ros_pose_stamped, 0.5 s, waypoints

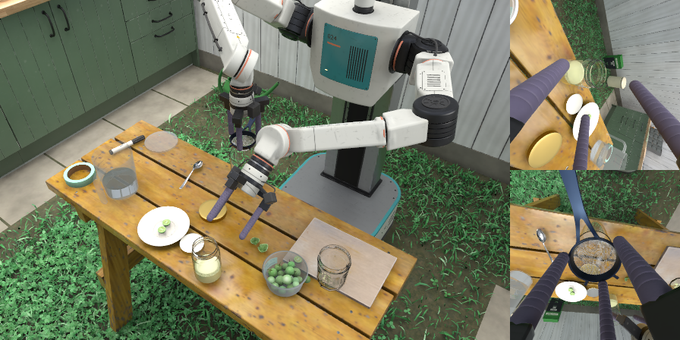R 586 -90 920, 2 1 -100, -83 56 -1, 78. L 856 53 891, 80 -10 -59, 58 -7 81, 104. Camera 1377 554 1725, -59 -45 -68, -60 80 -1
right_pose: {position: {x: 0.5863, y: -0.0902, z: 0.9204}, orientation: {x: -0.471, y: 0.882, z: 0.001, w: 0.011}}
right_gripper: {position: 0.0785}
left_pose: {position: {x: 0.8558, y: 0.0534, z: 0.8909}, orientation: {x: 0.668, y: 0.590, z: 0.299, w: 0.341}}
left_gripper: {position: 0.1041}

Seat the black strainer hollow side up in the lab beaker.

right_pose: {position: {x: 0.5918, y: -0.0910, z: 0.8828}, orientation: {x: -0.473, y: 0.881, z: -0.001, w: 0.020}}
right_gripper: {position: 0.0720}
left_pose: {position: {x: 0.9157, y: 0.0447, z: 0.8473}, orientation: {x: 0.668, y: 0.590, z: 0.299, w: 0.341}}
left_gripper: {position: 0.1160}
